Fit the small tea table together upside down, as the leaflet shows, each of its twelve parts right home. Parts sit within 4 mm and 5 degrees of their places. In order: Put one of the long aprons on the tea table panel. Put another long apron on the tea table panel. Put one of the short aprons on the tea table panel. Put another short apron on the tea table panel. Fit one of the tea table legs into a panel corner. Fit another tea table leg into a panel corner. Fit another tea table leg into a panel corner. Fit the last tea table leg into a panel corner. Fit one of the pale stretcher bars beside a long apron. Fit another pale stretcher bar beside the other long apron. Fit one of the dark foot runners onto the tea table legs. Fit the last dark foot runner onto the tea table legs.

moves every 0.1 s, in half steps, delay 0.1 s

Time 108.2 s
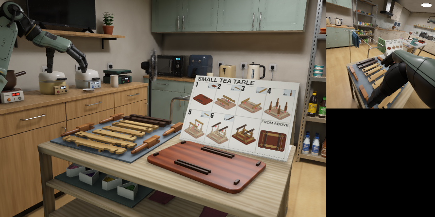C512 R404518519508590543599488508115t519487648i527625649m505626650r484626645e367537432

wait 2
Ri501500500m501500500r500488501
Ri502500500m502500500r500451492
Ri503500500m502500500r502430465
Rm502500500r503442438
Rr503475446
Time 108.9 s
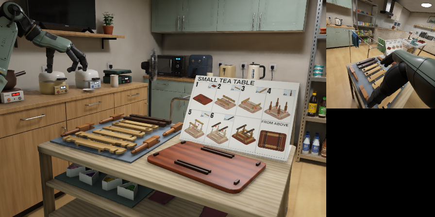C512 R404518519508590543599488508115t519487648i530625649m507626650r484561622e367537432

Rr501496472
Rr500500492
Ri500499500
R502502498498498500500t500504501i500494501m500496500
R504506496498494500500t500507501i500491501m500493500
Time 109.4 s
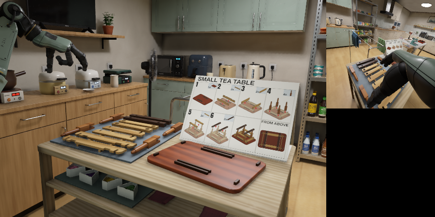C512 R404518519508590542599488508115t519487647i530624649m508626650r487548580e367537432

R510516491494486498500t500509501i500489500m500490500
R517526485490480498500t500510500i500490500m500490500
R523536479488474497500t500510500i500490500m500489500
R527544473486470495500t500510500i500490500m500489500
R534554468486470495500t500510500i500490500m500489500
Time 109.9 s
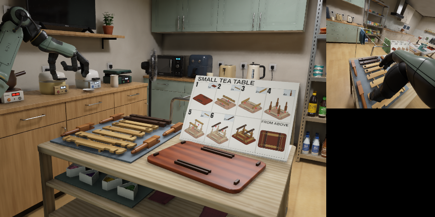C512 R408526515503593535595487527087t520502649i530606650m508610650r487548580e369539425

R538562462488472495500t500511500i500490500m500490500
R540568458488472495500t500511500i500489500m500490500
R542572456488472495500t500510500i500495500m500490500
R544576456488472495500t500503500i500496500m500495500
R544576454486472495500t500502500m500496500
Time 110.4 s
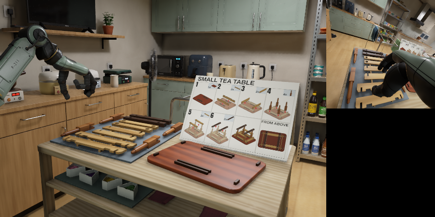C512 R420546502498597522582489557055t520519649i530592650m508592650r487548580e368543405

R542574456486474495500t500503500
R540570460488474495500t500503500i500498500r500500499
R536564464486472495500t500508499i500496499m500496499r500500497
R534556468486470495500t500501500i501500500m500499500r500501500
R527546475488474495500m500501500r500500501
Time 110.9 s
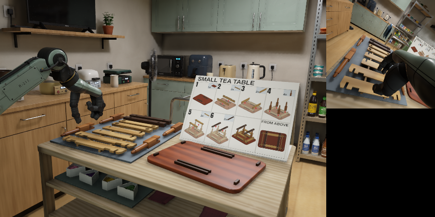C512 R431565491498600509562495578045t520524648i530588650m508589649r487548578e365543400

R517534483490480496500
R511524489492484498500i500501500
R508516490494488498500
R504508494
R502504498
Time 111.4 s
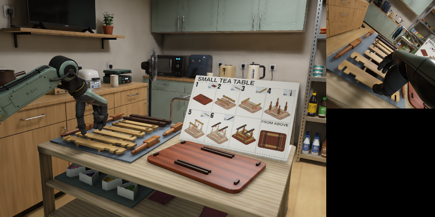C512 R434571488499600502551498586050t520522649i531590650m508591650r487548580e366543400

hold
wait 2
R500498500
Re506510504
R500498500e508520508
Re510526508
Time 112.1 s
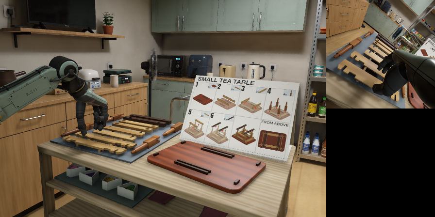C512 R434572487499600502551499586050t520522649i531591650m508591650r487548580e367545401

Re511530511
Re513534513
Re513534515
Re513532513
R500500502e513528513
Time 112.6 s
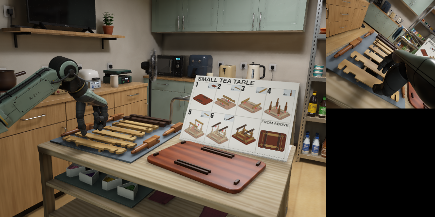C512 R434571487500600502551498586050t520522649i531591650m508591650r487548580e369552403

Re511522511
hold
hold
hold
hold
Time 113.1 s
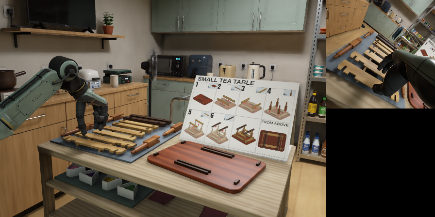C512 R434571488500600502551498586050t520522649i531591650m508591650r487548580e371557405

R502518496496494500500
R502532494494492500500
R502528496498494500500
R502516498
R500506500
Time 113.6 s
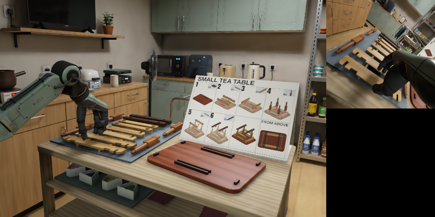C512 R435576487500600500547501588050t520522649i531591650m508591650r487548580e370557404

hold
hold
hold
R500512500
R498524500500502498500
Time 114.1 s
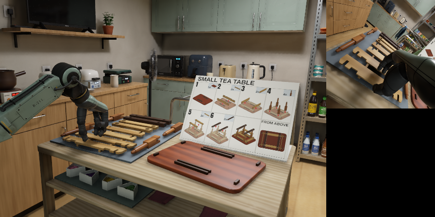C512 R435577487500600500547500588050t520522649i531591650m508591650r487548580e370557404

R498528500
R498526498
R494518492
R493510486
R493506486
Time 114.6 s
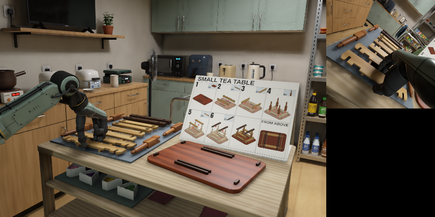C512 R434584486500600500548500588050t520522649i531591650m508591650r487548580e367557401

R493506488
R496508496
R500508502
R502504502
hold
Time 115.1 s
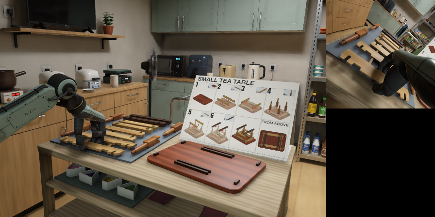C512 R433585484500600500548500588050t520522649i531591650m508591650r487548580e364557399

Rt500502500i500498500m500498500
Rt500505500i500495500m500495500
Rt500505500i500495500
Rt500505500i500495500m500495500
Rt500504500i500495500m500495500
Rt499500500i500499500m501500500
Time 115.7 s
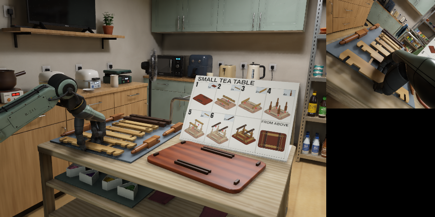C512 R433585484501600500548500588039t520527649i531585650m508585650r487548580e365557399

Rt500506499i499497499m500498499r500500499
Rt501512497i499495498m500496498r500500496
Rt501516496i499493498m499493498
R500496500r500500496
R500490500i499492499m500493498r500500497
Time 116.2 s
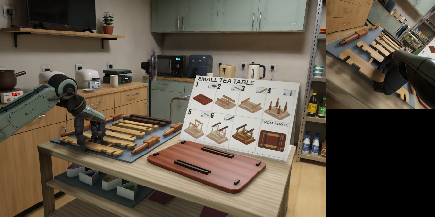C512 R433585484500600500548500588037t520528648i531585650m508585649r487548576e365557399

R500480500r500500497
R500472500r500501497
R500470500
R500474500r500501497
R500486500
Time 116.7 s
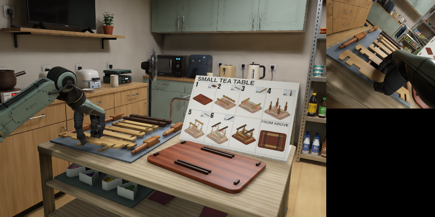C512 R433579484501600500548500588037t519528648i531584650m508585650r487549571e366557401

Rr500501497
hold
hold
R506492496502502496500t502514497r500502499
R514484491504502490500
R525474479509502482500
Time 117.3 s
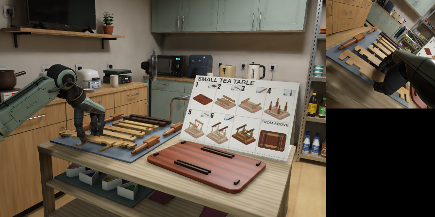C512 R434578484502600501548499588037t520528648i531584650m508585650r487551568e366557401

R538466470513504477500
R552464461515506471500
R564468455516504469500
R573474449516504469500
R581480444516506469500
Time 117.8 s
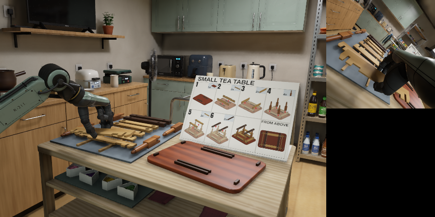C512 R447569476524596513548477584037t520528648i531584650m508585649r487552567e359557395

R585486442514506469500
R585490442511504473500
R587494442511504475500
R589496442511506479500
R591498442507506486500
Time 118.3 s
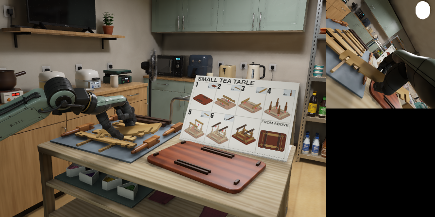C512 R471564461549584524542453578037t520528648i531584650m508585649r487552567e357557397

R591498442
R593500444498504508500
R595500447493504518500
R595500447491504524500
R595502445489506525500
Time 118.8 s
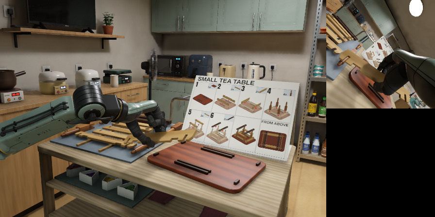C512 R498564446549584524545452576037t520528648i531584650m508585649r487552567e378556400

R593508446489506527500
R589512450489506529500
R582516456489504529500
R574520460487504529500
R564526465487506527500
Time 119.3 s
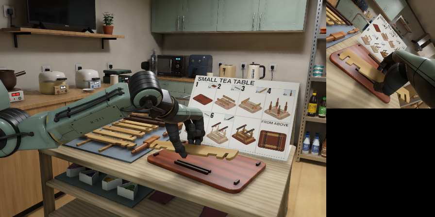C512 R522568432525596513558474577037t520528648i531584650m508585649r487552567e412546399

R554532471489506525500
R543536478491504522500
R531536485493502516500
R516534491496502510500
R506524496
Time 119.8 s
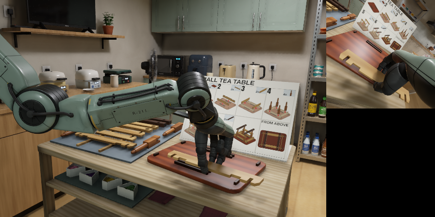C512 R535577424502600503564496577037t520528648i531584650m508585649r487552567e433531398

R502512500
R498506502
hold
R500500500
hold
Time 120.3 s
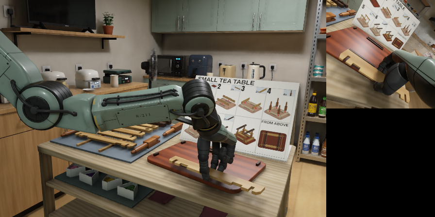C512 R536581423501600502565498576037t520528648i531584650m508585649r487552567e434530398

R500500500t500514497i500492498m499493498
R500502500
R500508500500498500500
R500512500
R500512500500498500500
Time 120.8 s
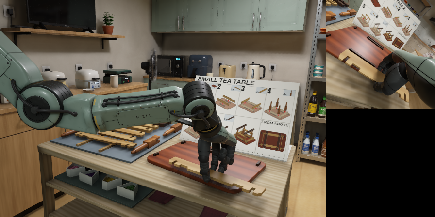C512 R536583423501600502564498577037t519528648i531584650m508585650r487552567e434530397

R500510500
R500506500t501509499i499496499m500496499
Rt500501500i500499500m500499500
Rt500499500i500501500m500501500
hold
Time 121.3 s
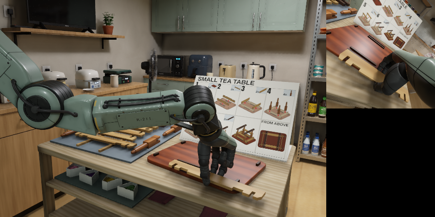C512 R536585423501600502563498577039t519527649i531585650m508585650r487552567e435530397

Ri500501500m500501500
Rt500499500i500501500m500501500
Rt500498500i500503500m500503500
Ri500503500r500500501
Rt500498500r500498505
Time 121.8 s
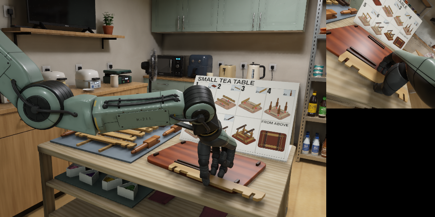C512 R536584423501600502563498577044t519525649i531587650m508588650r487552567e435530397

Rr500499506
R498502500502500496500r500499506
R496508500511500489500i499500500r500499506
R496512500515500485500r500498505
R500512500515500487500r500498504
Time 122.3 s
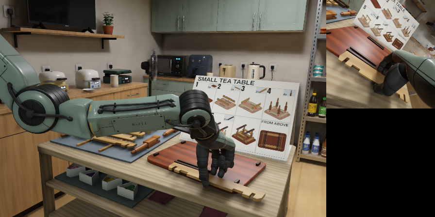C512 R536585424506600507563490577046t519524649i531588650m508589650r487550576e432532397

R502510502515500489500i500501500
R502506502515500489500
R500500500517500487500
R498496498521500481500
R494496496527500477500t500501500i500498500m500498500
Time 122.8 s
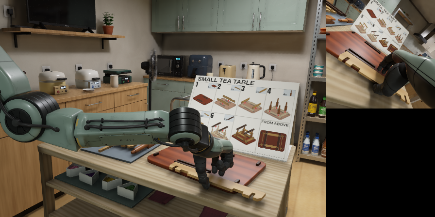C512 R537585424518596522561471574048t519522649i531589650m508589650r487548579e427536394

R492496492529500475500t500505500
R492496492529500475500t501509499i500497500m500497499r500501497
R492496492529500475500t501514498i500495499m500495499r500500496
R494496492527500477500t501510498i500497499m500497499
R494494492525502479500t501511498i499494499m500494499r500500497
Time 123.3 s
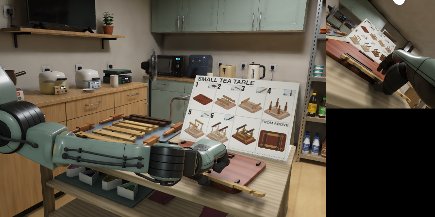C512 R535583423538580546551441562033t520532647i531584649m508584649r487549576e419541390

R496492494519502485500t500505500r500500497
R500494498510500492500t500507499i500495500m500495499r500500497
R502494502t500503500m500497500r500501497
R502498504t500506499i500496500m500496500r500501497
Rt500503500r500501497
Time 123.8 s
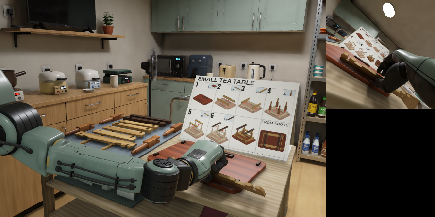C512 R536581423545571555545429554018t521541646i530578649m508578648r487549571e418542388

R502502502t500506499i500495500m500496500r500501497
Rt500502500i500497500
R500504500t500505498i500496499m500496499r500501498
Rt500504499i500497499m500496499r500502499
hold
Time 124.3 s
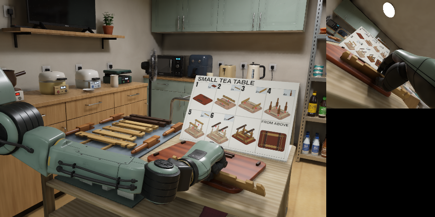C512 R536582423545571555545429554007t521547645i530572648m508572648r487551567e419541388

Rt500504500i500497500m500497500
Rt500505499
R500496500t500506498i499496499m500496499
R500490500t500507498i499496499m500495499
R498482500
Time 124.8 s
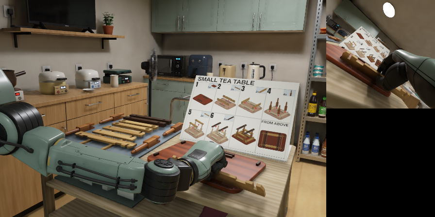C512 R536581423545571554545429555004t520547646i530571649m508571648r487552567e419541388

R498480500
R500480500t501508497i500495499
R500486500m499496498
hold
R500498500
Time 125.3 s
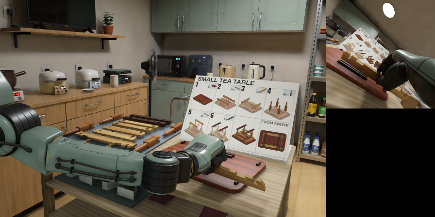C512 R535577423545571554545430555004t521547646i530570649m508570648r487552567e417542389

Rt501509498
Rm500496499
hold
R502496504
R503490512498500500500t501510497i499494499m500494498
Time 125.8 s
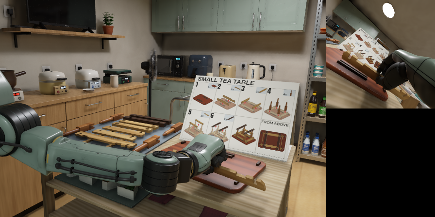C512 R536577423545571555545429555004t521547647i531570649m508570649r487552567e417542389

R507482526496500502500
R512474549496500504500
R517470565496498504500t500512496i499493498m500494498
R517478565496498504500
R515486557
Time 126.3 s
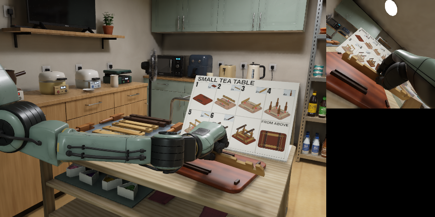C512 R539571435542574552546433557003t521547647i530569650m508569649r487552567e419542393

R512490545498500502500
R507492530
hold
R500498504
hold
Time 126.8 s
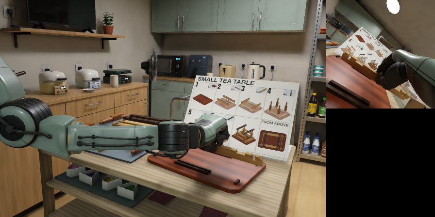C512 R541569443541575551547434559003t521547648i531569650m508569649r487552567e421540397

hold
R498500498
R496500494 B502500500
R494498490 B506500500
R493498486t501513495i499494498 B509500500
R493502482 B511500500
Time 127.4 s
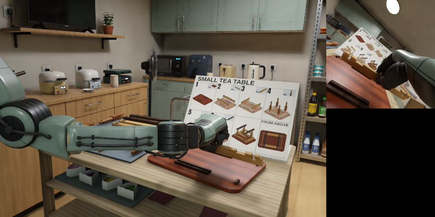C512 R540569443541575551547434558003t521547647i531569650m508569649r487552567e421541397

R491502478 B512500500
R489500475 B513500500
R487500475 B514500500
R489498477 B513500500
R491500480 B512500500
